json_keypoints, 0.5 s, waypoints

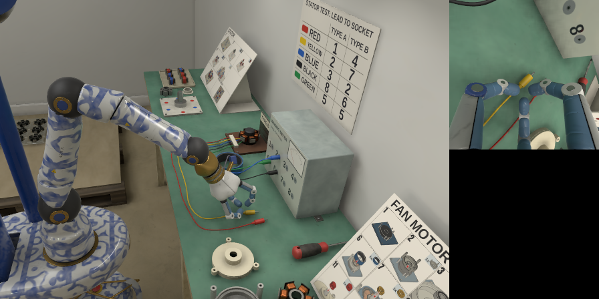R 572 -108 809, 56 -9 -82, 27 -92 29, 17, tips 0 -17 132, 14 8 132, -15 9 132. Base. Camera 283 -843 1539, 24 80 -56, 96 -26 4
{"arm": {"points": [504.0, -97.0, 907.4, 566.4, -90.4, 803.4, 576.6, -124.8, 814.1], "thumb": [0.0, -16.7, 132.5], "index": [14.2, 8.2, 132.4], "middle": [-14.7, 8.5, 132.2]}, "base": [0.0, 0.0, 0.000]}

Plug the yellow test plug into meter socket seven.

{"arm": {"points": [511.1, -101.8, 885.1, 573.0, -91.8, 781.1, 585.2, -126.0, 791.9], "thumb": [0.0, -16.6, 132.5], "index": [14.1, 8.1, 132.4], "middle": [-14.6, 8.5, 132.2]}}
